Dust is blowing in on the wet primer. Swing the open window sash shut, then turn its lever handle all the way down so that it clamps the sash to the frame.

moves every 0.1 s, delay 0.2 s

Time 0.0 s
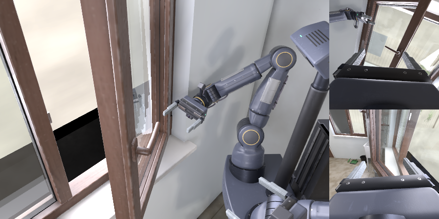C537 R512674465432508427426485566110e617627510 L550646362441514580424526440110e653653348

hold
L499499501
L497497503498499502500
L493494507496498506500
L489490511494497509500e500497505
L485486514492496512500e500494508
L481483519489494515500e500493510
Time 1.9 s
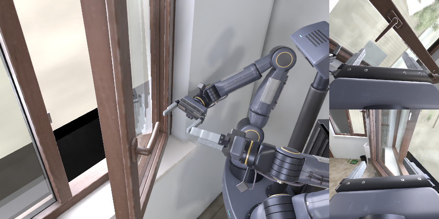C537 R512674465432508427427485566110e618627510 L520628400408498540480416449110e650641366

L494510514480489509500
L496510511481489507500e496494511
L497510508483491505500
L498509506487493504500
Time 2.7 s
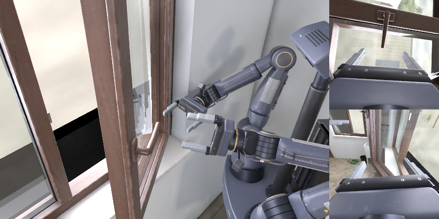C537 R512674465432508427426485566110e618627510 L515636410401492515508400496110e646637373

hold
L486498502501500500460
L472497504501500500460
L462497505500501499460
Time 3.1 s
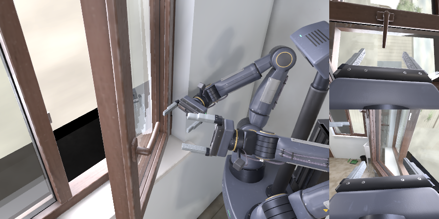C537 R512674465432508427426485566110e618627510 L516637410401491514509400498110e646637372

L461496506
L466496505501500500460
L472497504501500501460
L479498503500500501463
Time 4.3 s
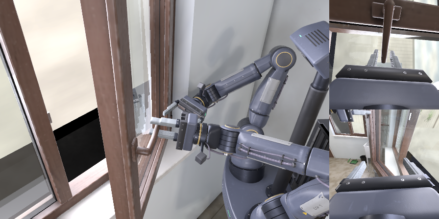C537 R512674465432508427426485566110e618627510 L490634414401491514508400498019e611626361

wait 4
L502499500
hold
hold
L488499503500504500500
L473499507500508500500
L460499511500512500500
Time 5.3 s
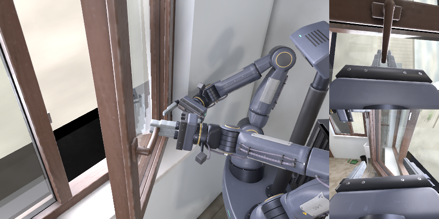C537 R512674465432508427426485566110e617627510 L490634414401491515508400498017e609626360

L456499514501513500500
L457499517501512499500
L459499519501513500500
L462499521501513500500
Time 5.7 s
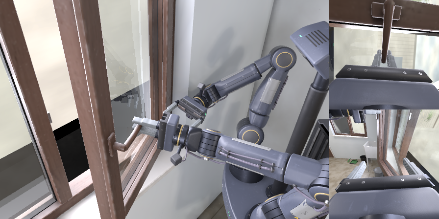C537 R512674465432509427427485566110e618627510 L472634419406491532508400496017e587628354

L464499522501512500500
L468499522501511500500
L474499520501510500500
L481499516501508500500
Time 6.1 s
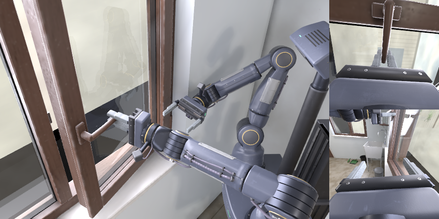C537 R512674465432509427427485566110e618627510 L454634428414491550507400495017e563637350

L487499513501505500500
L492499509501504500500
L496499507
L498499505501502500500
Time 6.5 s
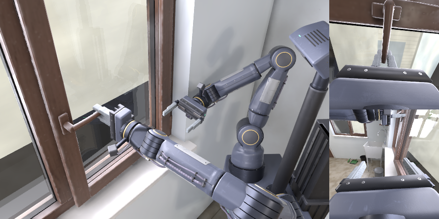C537 R512674465432508427427485566110e618627510 L445634434420491559507400494017e552644351

L498499505
L498499505500502500500
L498499505
L499499505500501500500
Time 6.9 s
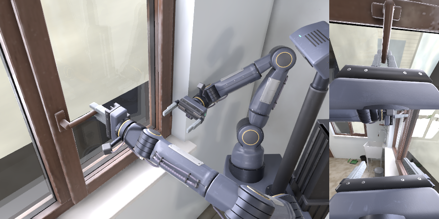C537 R512674465432508427426485566110e618627510 L443634436421491561506400494017e550645351

L499499504500501500500
hold
L499499504
hold
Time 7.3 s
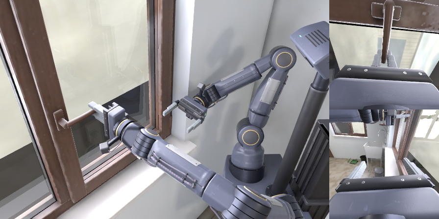C537 R512674465432508427426485566110e618627510 L442634437422491562506400494017e549646352

hold
L498505504500500500500
L497511504499499501500
L496519503495499504500
L495526502490500507500
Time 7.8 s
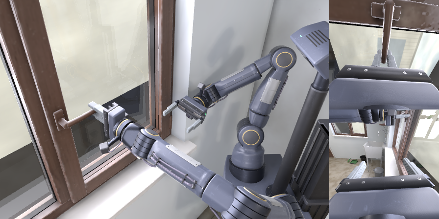C537 R512674465432508427426485566110e618627510 L442634437422490562507400494017e548646352

L494531500487500509500
L492532499485500510500
L491531497485500509500
L490531495485499509500
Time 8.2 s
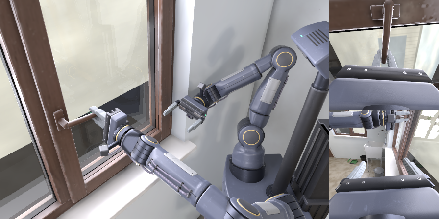C537 R512674465432508427427485566110e617627510 L442639436423486563523403506017e544653348

L488531493484499510500
L487530491484499510500
L486529490485499510500
R498500500 L485527488485499510500
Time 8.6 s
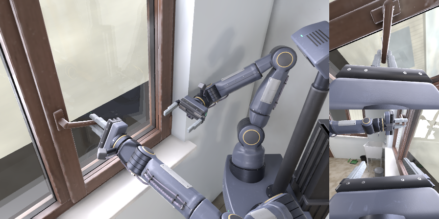C537 R512674465432508427426485566110e617627510 L440647434426485566542414528017e539664342

L484527486485498510500
L483525485485498510500
L482524483485498510500
L481522482485498511500
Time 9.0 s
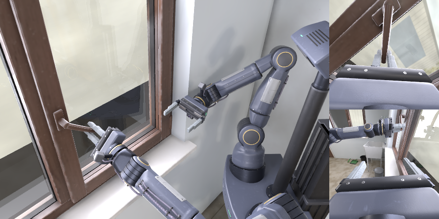C537 R513674466432508427427485566110e618627510 L438652432429485569555428542017e536672339

L480521480485497511500
L479519479486497511500
L478517478485497512500
L478515477486497512500
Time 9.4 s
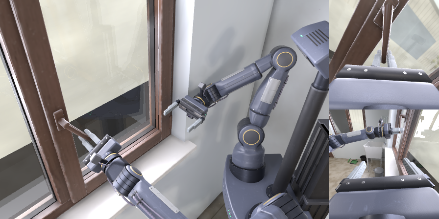C537 R513674466432508427427485566110e618627510 L434656428431487572567450555017e532683338

L478513477487496511500
L479511477487496511500
L480509478490496509500
L482508480492496507500
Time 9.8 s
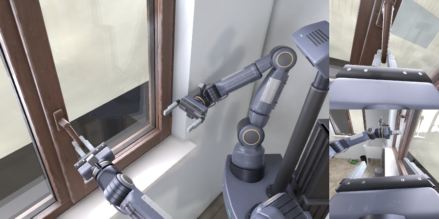C537 R512674466432508427426485566110e618627510 L430659423434489574574475562017e529693339

L483507481494496506500
L484506482495497505500
L484505482495496505500
L484505482495496505500
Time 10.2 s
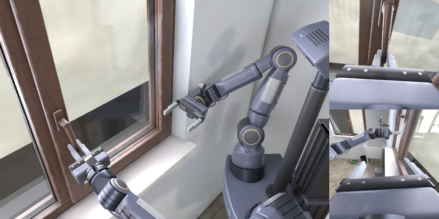C537 R512674466432508427427485566110e618627510 L427660420435491576576491564017e527697341

L485505481496496504500
L485504481497496503500
L485504480498496503500
L485504480498496502500
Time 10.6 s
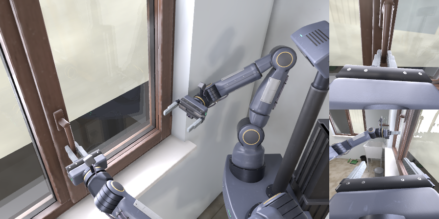C537 R512674466432508427427485566110e618627510 L425660419436491576576499565017e527698342

hold
hold
L489503486500496501533
L492502491
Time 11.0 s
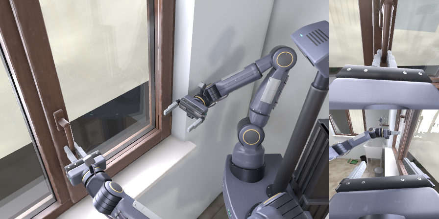C537 R513674466432508427427485566110e618627510 L425660419436492577577502564017e526698343

L495501496
L498500499
L503500497
R502499500 L512499493
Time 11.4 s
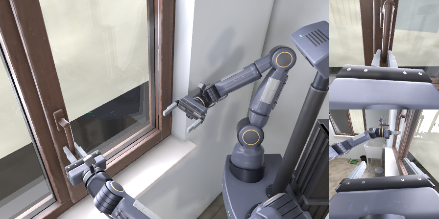C537 R511674465433509427426485566110e617627510 L424661418434491575575501566033e527697341

R503499500 L521500485
L528502479500500500540
L534504473500500500540
L538506471500500500540
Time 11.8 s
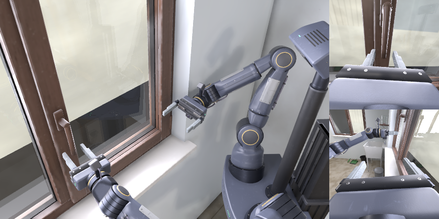C537 R512674465432508427427485566110e618627510 L430661414434491574574502567056e530697336

L541507472499500500532
L539507478
R501499501 L532505484
L524504489
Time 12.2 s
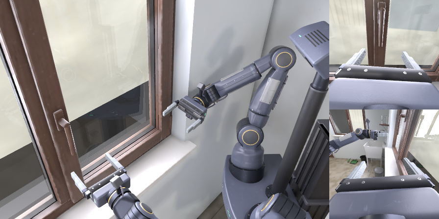C537 R512674465432509427426485566110e618627510 L448665400433492574574502567110e549698318

L513502495
R501500501
hold
hold
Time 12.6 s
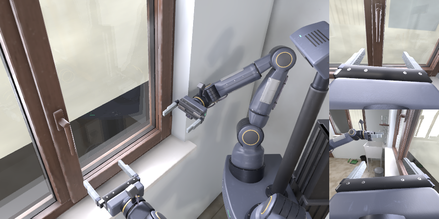C537 R512674465432509427426485566110e618627510 L454666397433492574574502567110e555699314

hold
hold
hold
hold
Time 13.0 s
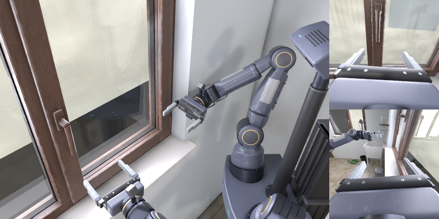C537 R512674465432509427426485566110e618627510 L454666397433492574574502567110e554699314

hold
hold
hold
hold
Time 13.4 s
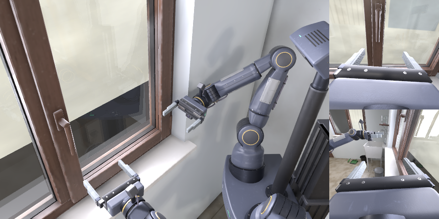C537 R512674465432509427426485566110e618627510 L454666397433492574574502567110e554699314

done
